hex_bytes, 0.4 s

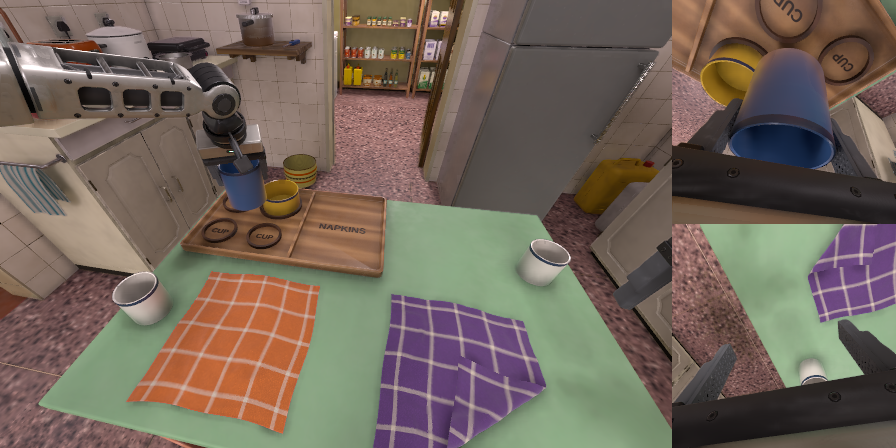R 384 253 145, 0 100 0, -95 0 31, 110. L -208 305 502, -11 93 36, -96 0 -28, 84. Base. Camera 452, 0 67 75, 100 0 0

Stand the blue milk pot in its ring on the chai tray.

800800800800800800000449936A0A80080080053A800800800
